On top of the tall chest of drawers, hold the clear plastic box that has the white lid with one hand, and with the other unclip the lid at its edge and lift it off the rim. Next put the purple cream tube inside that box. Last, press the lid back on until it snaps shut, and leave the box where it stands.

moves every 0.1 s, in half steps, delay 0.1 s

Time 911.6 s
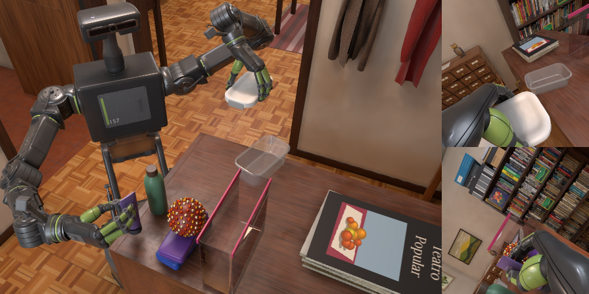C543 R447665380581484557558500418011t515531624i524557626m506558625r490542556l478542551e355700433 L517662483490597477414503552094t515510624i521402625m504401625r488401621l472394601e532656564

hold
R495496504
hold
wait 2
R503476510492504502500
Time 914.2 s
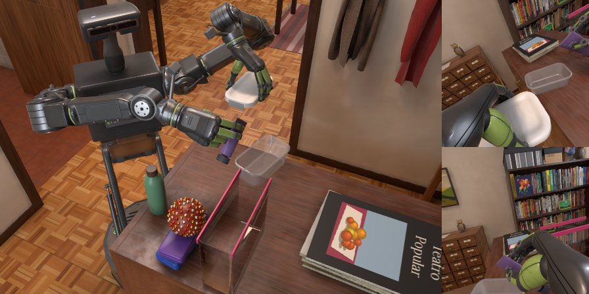C543 R512652431578558525550467420011t515531624i525557625m506557625r490543555l478542551e388651450 L517662483490597477414503552094t515510624i521402625m503401625r487401622l472394601e531656564

R567526554490502514500
R559524549491502511500
R548520539492502509500
R524508524495502504500
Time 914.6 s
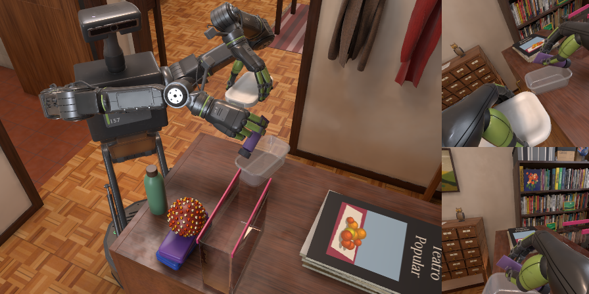C543 R527658441572566520553466422011t515531624i525557625m506557625r490543555l478542551e403652460 L517662483490597477414503552094t515510624i521402625m503401625r487401622l472394601e531656564

hold
hold
hold
hold
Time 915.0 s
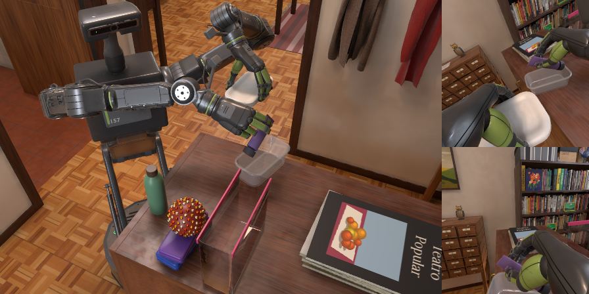C543 R527658441572567519552466422011t515531624i525557625m506557625r490543555l478542551e404652461 L517662482490597477415503552094t515510624i521402625m503401625r487401622l472394601e531656564

hold
R506518498496500499500t504531487i496484493m500489494r499500500
R511538495489500499500t505534485i495482492m500487493e513526494
R512550492487500498500t505536484i495480492m499485493e515540487
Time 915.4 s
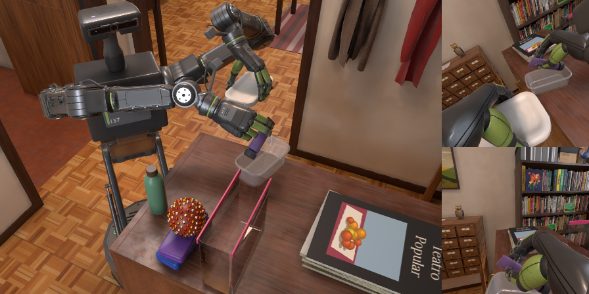C543 R529663441572567516552463423010t515531624i523557625m507557625r490543556l478542551e405654460 L517662483490597477414503552094t515510624i521402625m503401625r487401622l472394601e531656564

R512552492489500497500m499486493e514544485
R505548496i499480491e510540484
R501542502497500499500m500488494e505528488
R496532501e503522491
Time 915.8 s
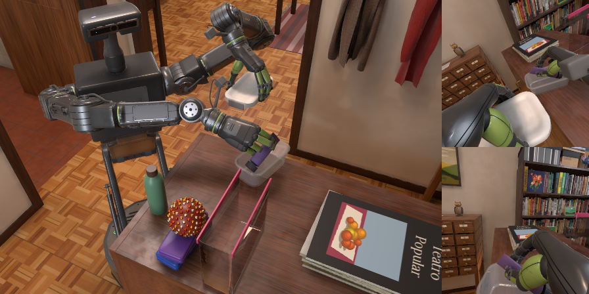C543 R531674439573567513552458425010t517531625i521557626m507555624r489543556l478542551e407662456 L517662482490597477415503552094t515510624i521402625m503401625r487401622l472394601e531656564

R495522504t501528489i499484493m499491496e502518493
R494512502t500510497i500495498m500497498e503512497
Rt500499500i499501500m501501500
Rt500497500i499503500m501503500
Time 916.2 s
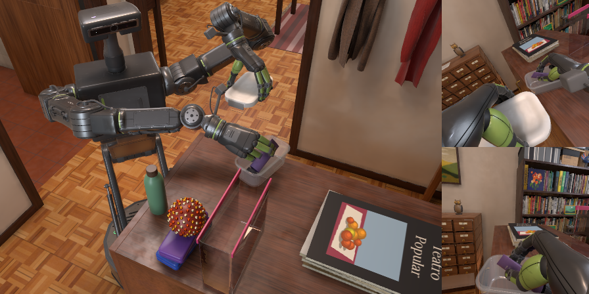C543 R531677439573567513552458425012t516530625i521558626m507556624r489543556l478542551e406664455 L517662483490597477415503552094t515510624i521402625m503401625r487401622l472394601e531656564

Rt500495500i499505500m501505500
Rt499496499i501508499m500509500r500499504l500498504
Rt499498500i502507500r500499503l500499503
Rt499502500i502503500m499504501r500498507l501498506
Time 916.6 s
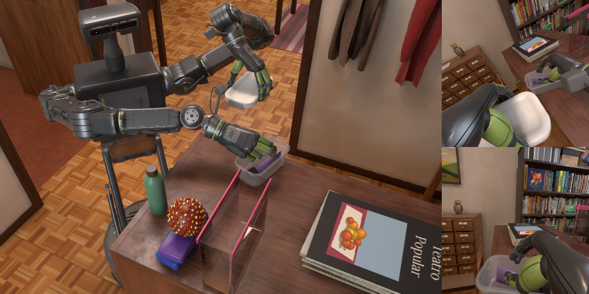C543 R531677439573567513552458425025t516525624i522565625m507565625r490542558l478541553e406664455 L517662483490597477414503552094t515510624i521402625m503401625r487401622l472394601e531656564

Ri502500500r500499504l500499502
Rl500500502
Ri501500500r500500502l500500502
hold
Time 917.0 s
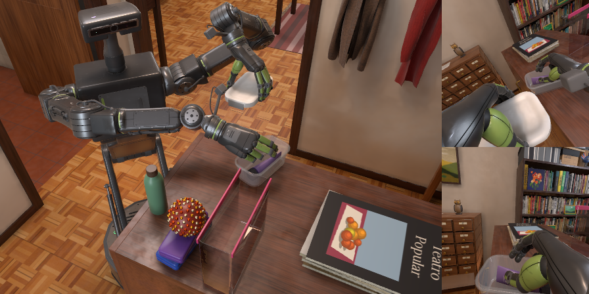C543 R531677439573567513552458425023t515528625i524565625m506565625r490541563l478540556e406664455 L517662483490597477414503552094t515510624i521402625m503401625r487401622l472394601e531656564

Rr500500502
Rr500500502l501500502
hold
R495486504
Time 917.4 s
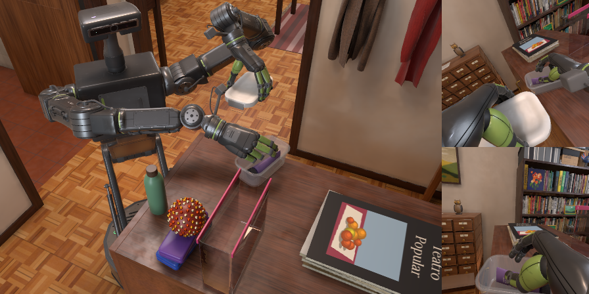C543 R531677439573567513552458425023t515528625i524565625m506565625r490540565l479540559e406664455 L517662483490597477414503552094t515510624i521402625m503401625r487401622l472394601e531656564

R492468507i500501500m500501500r500500501l500499501
R476456505499504498500t500488500i500513500m500513500
R457452503499508496500t500487500i500514500m500514500
R435458499500512494500
